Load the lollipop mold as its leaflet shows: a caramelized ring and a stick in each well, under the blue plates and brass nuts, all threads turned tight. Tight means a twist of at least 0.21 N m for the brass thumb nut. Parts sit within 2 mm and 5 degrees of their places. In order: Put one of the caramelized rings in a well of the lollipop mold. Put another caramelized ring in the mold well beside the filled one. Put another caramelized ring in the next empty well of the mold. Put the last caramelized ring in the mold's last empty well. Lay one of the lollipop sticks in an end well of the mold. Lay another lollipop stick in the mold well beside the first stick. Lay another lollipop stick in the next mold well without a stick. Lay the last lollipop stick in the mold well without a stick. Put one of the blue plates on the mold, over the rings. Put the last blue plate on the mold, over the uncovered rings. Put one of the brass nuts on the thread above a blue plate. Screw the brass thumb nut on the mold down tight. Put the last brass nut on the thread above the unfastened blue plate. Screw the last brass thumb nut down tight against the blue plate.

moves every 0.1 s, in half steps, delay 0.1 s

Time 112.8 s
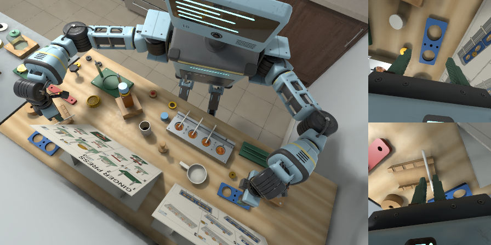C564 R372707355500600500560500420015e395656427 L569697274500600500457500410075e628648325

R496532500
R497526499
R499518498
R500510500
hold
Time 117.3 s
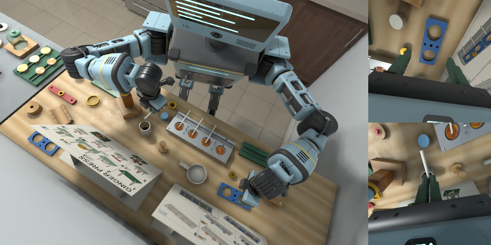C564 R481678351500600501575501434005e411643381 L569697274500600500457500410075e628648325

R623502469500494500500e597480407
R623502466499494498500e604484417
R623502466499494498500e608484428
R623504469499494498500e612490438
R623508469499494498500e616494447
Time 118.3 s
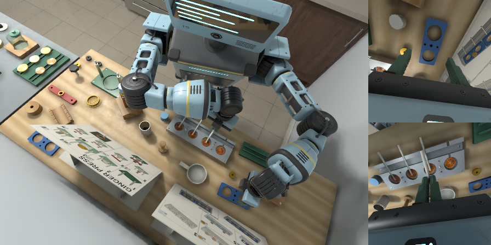C564 R546684335499600501582501443005e469637347 L569697274500600500457500410075e628649325

R576578478499494498500
R547586484499494498500
R522574490499496498500
R507554496
R501532497499498498500
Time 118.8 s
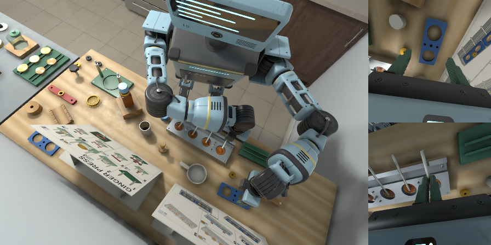C564 R561703331500600501584501446005e486647345 L569697274500600500457500410075e628648325

R500514500
hold
hold
R499510503499500503500
R500522504
R500530504
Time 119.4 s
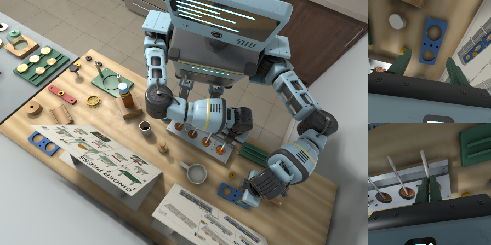C564 R561707331500600500585500447005e486649345 L569697274500600500457500410075e628648325

R501530502
R500526500
R500518500
hold
R500502500
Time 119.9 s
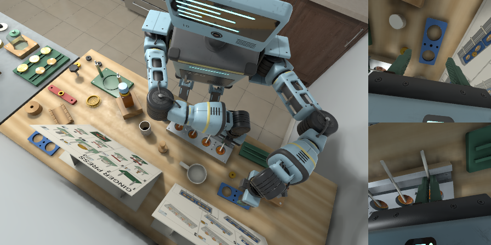C564 R561714332499600500585501447005e487653345 L569697274500600500457500410075e628648325

hold
hold
R500502500500500500510 L499514498
L496530498
L495548496
R500496500 L495556496500502500500
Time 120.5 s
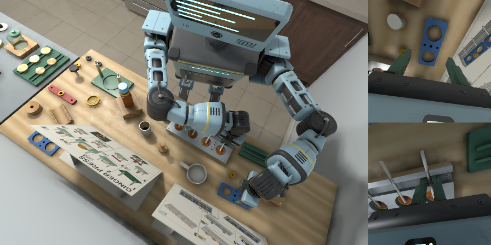C564 R561714332499600500585501447015e487653345 L569700274500600500457500410075e628650325

R500484500 L496550498
R498470501500496500500 L496534498
R487450506500478500500 L497518499
R473436513500460500540
R442440525500444500540
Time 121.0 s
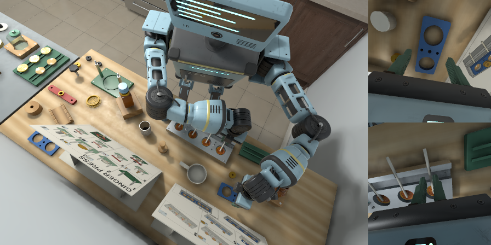C564 R560708332499600500588501453015e485650345 L568711273500600500456500410075e626655324

R413452539501432502540
R394470546503426501540
R388486551503424501530
R386496552503424501500
R386498552501424502500
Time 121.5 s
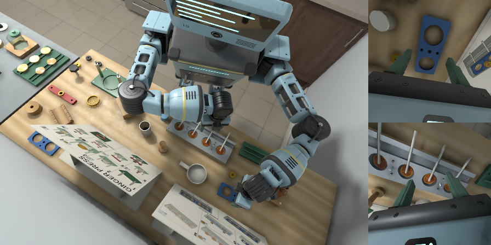C564 R538697342500600500599500513075e462646346 L568711273500600500456500410075e627655324

R386500552503424501500
R389500550503426501500e391506553
R400502545503436501500
R418500538501446502500
R442500528501462502500
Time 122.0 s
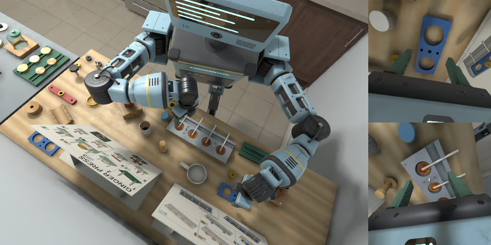C564 R509696355500600500570500571076e433648358 L568711273500600500456500410075e627656324

R461500518501476502500
R481500507501488502500
hold
hold
L502512499
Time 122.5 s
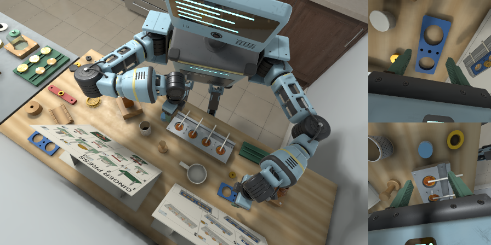C564 R499696359499600500553501585076e424650365 L568711273500600500456500410075e627655324

L502524499
L503532501
R500500500 L503534501
L500528500
L500520500e496502498
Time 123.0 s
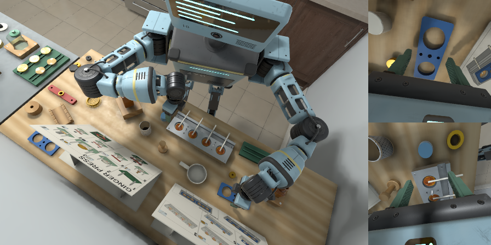C564 R499696359499600500554501584076e424650365 L568717273500600500456500410075e627659324

L500510500
hold
hold
hold
L500500500500500500460
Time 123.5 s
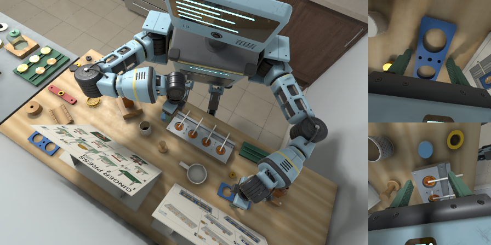C564 R499696359499600500554501584076e424650365 L568719273500600500456500410075e627659324

L500500500500500500460
L500500500500500500460
L500500500500500500490
L500492500500500500490
L500480500500500500490
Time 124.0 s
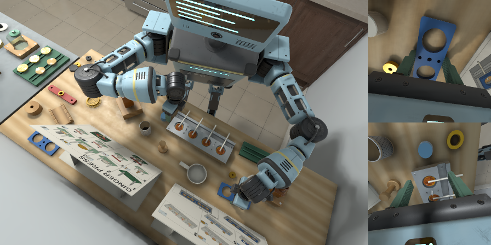C564 R499696359499600500554501584076e424650365 L568719273500600500456500410057e627659324

L498460504
L495442510
L486430530500502500500
L477432560500504500500
L467446585500506500500e519472507
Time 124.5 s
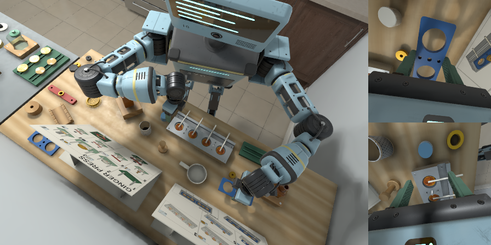C564 R499696359499600500554501584076e424650365 L566706278500600500455500410057e628654325

L460464601502506499500e513476506
L459482610503506501500e507488503
L457492611503506501500e497494499
L455498612e491498496
L455500612500504500500e480494494
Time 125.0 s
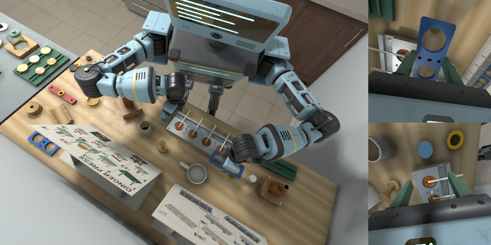C564 R499697359499600500554500584076e424650365 L556699306500600500451500413057e631649326

L459506600500506500500
L467516583
L479526556503504501500
L488530526
R500500500 L495524508
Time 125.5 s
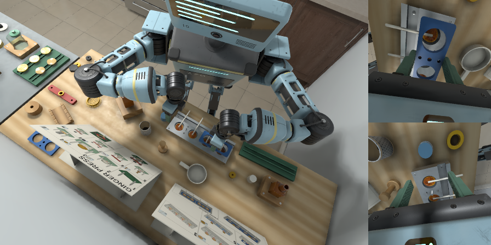C564 R499697359499600500554501584076e424650365 L547703327500600500447500415057e625650324

hold
L500502500
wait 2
L502502499
L503506501
L506508501500498500500
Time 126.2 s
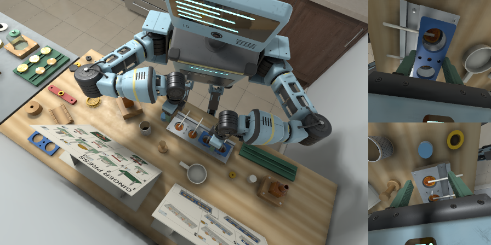C564 R499697359499600500554501584076e424650365 L547705327500600500447500415057e625652324

L506510501
L503510501
L501512502
L500512500
L500512500
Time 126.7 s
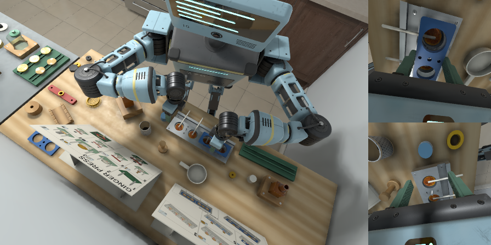C564 R499697359499600500554501584076e424650365 L548708327500600500448500414057e626653324

L500510500
L498510501
L500512500
L500512500
L500510500
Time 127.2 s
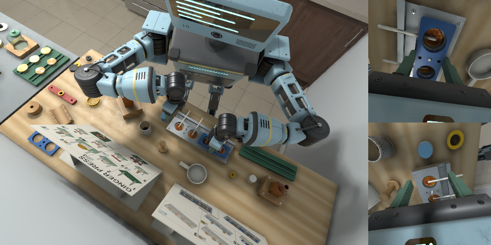C564 R499697359499600500554501584076e424650365 L548711327500600500448500415057e625655324

L500506500
L500504500
hold
hold
L500500500
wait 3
R492498498500510500500 L500500500500500500515
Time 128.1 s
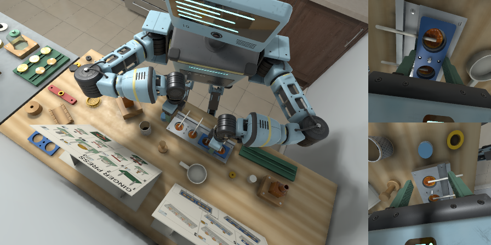C564 R499697359499600500554501584076e424650365 L548712327500600500448500414057e625656324

R483496496500522500500
R470498491500538500500
R458498486500552500500 L500498500
R445500485500564500500 L500490500
R440500484500572500500e455496552 L500478500500496500474
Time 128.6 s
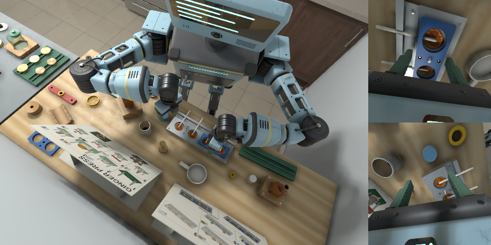C564 R492696357499600500578500563076e419650370 L548712327500600500448500414072e625656324

R439500482500576500500e456496554 L501462497500482500500
R439498482498576501500e464496551 L505450492500466500500
R440500484498576501500 L515444476500450500500
R439500482498576501500 L525446458500438500500
R437502483500576500500 L534468445500434500500
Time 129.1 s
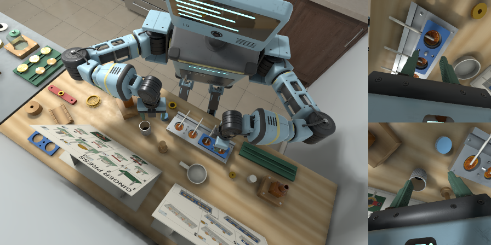C564 R475696353500600500600500497076e408649384 L550700324500600500475500403046e627650324

R437498483500576500500 L538484437500434500500
R437500483500578500500 L536496441500442500500
R438500485498576501500e482498542 L530500450500454500500
R438500488498576501500e484496541 L523500462500466500500e513496506
R438498492500576500500e483498544 L517500475500478500500e510490505
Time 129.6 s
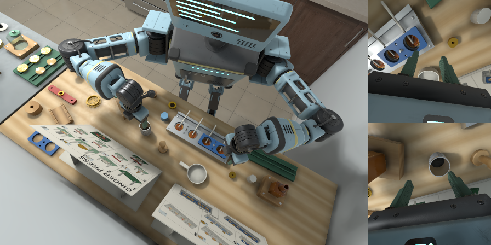C564 R459696348499600500574500432076e401651396 L559697309500600501527501404046e634649327

R436500496500576500500 L509498487e504494502
R436500500500576500500 L502500496499498498500
R437500505498576501500
R436500508498576501500
R437498512500576500500
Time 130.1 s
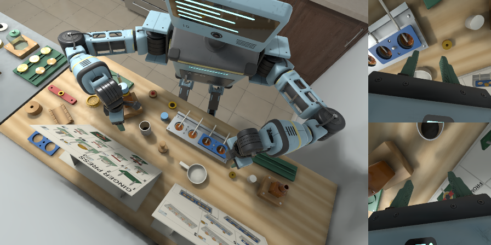C564 R442696348500600500511500401076e397651408 L561697307500600500534500406046e635648328

R437498517500578500500
R439500520501578502500
R440500522501576502500
R442500525498576501500
R443500529498576501500
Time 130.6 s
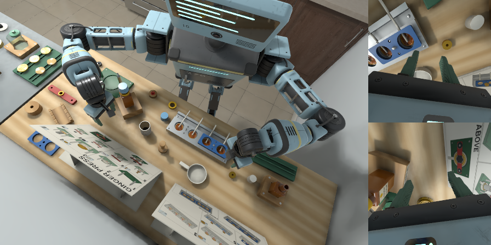C564 R425696353500600500443500418076e395653421 L561697307500600500533500406046e635648328

R445500533500576500500 L500500500
R445500533500576500500
R445500533500576500500
R445500533500576500500
R445500533500576500500
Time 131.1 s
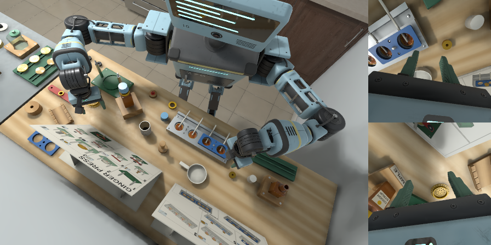C564 R410695362500600500403500476076e395654434 L561697307500600500533500406046e635648328

R444500531501578502500
R443498529501578502500
R442500528498576501500e505508530 Le498500501
R441500523498576501500
R439500515500576500500
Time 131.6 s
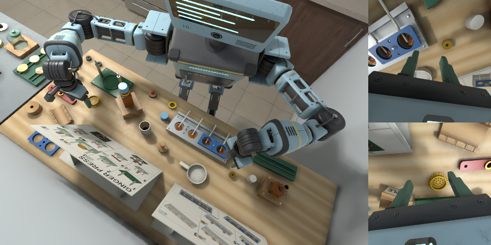C564 R395696370499600500411500546076e397654444 L561697307500600500533500406046e635648328

R438500504500576500500
R438500492500576500500
R442500480499576503500
R445500469499576503500
R452500459498576501500
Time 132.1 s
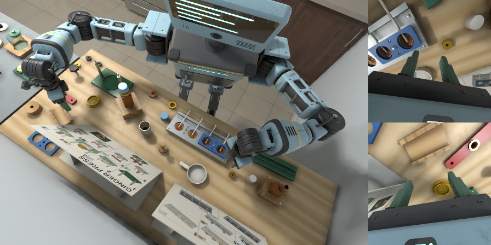C564 R379695368499600500463500593076e396654442 L561697307500600500533500406046e635648327

R458500453500578500500e494496442
R466498446501578502500e494492439
R468500442499574503500e498490435 Le502496499
R465502430499566503500e499490420
R461502420498556501500
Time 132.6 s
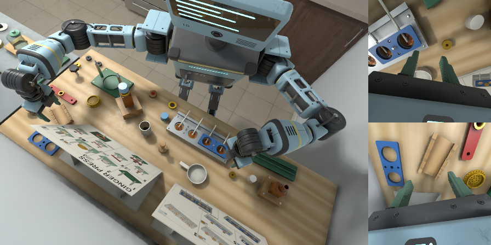C564 R368695354500600500532500595076e395653427 L561697307500600500533500406046e635647328

R462508418498532501500
R464518421
R465528427499500503500
R470546438
R478558455
